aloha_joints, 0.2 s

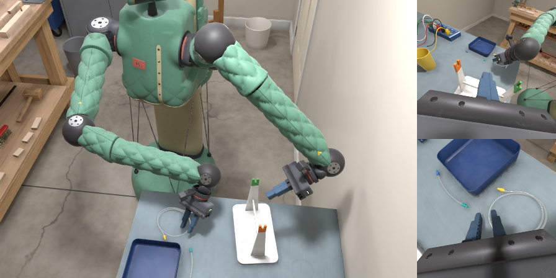R joints 84 -13 -94 77 -129 99 111, 741 375 36, 55 -21 -81, -36 -93 0, 21. L joints 131 12 124 100 80 102 -154, 660 636 227, 46 -74 -49, -86 -51 -5, 0. Torso joints 561. Camera 1416 666 1245, -66 -21 -72, -29 96 0
[2.289, 0.218, 2.157, 1.747, 1.398, 1.775, -2.688, 0.00, 1.463, -0.226, -1.645, 1.349, -2.259, 1.725, 1.930, 0.19, 0.561]

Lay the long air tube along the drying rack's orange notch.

[2.289, 0.218, 2.157, 1.746, 1.398, 1.775, -2.688, 0.00, 1.458, -0.227, -1.650, 1.348, -2.262, 1.722, 1.933, 0.19, 0.561]
